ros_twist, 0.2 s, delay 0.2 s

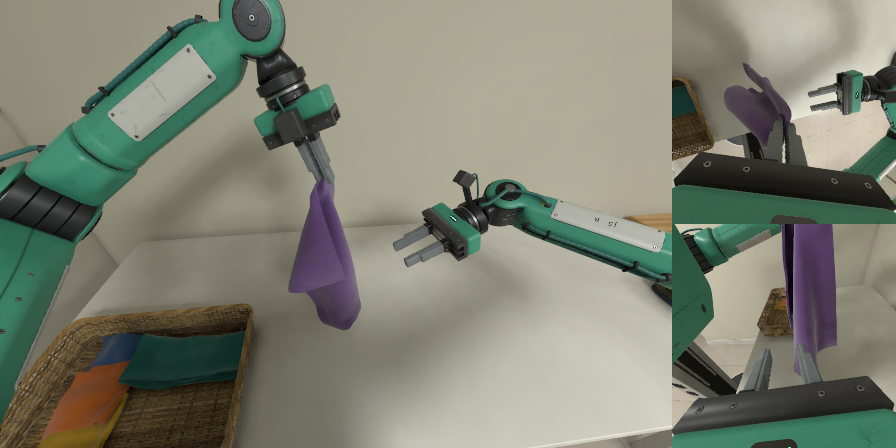R 477 -173 323, -18 91 -38, 98 20 1, 34. L 513 -23 472, -7 -37 -93, -24 -89 38, 5. Base. Head -5 36. Camera 143 -9 646, 80 -7 -59, -9 -100 0

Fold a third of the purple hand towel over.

right_twist: {linear: {x: -0.032, y: 0.134, z: -0.020}, angular: {x: 0.02, y: 0.02, z: 0.01}}
right_gripper: {position: 0.034}
left_twist: {linear: {x: 0.000, y: 0.000, z: 0.000}, angular: {x: 0.00, y: 0.00, z: 0.00}}
left_gripper: {position: 0.000}
cmd_vel: {linear: {x: 0.000, y: 0.000}, angular: {z: 0.00}}
head: {pan: 0.00, tilt: 0.00}
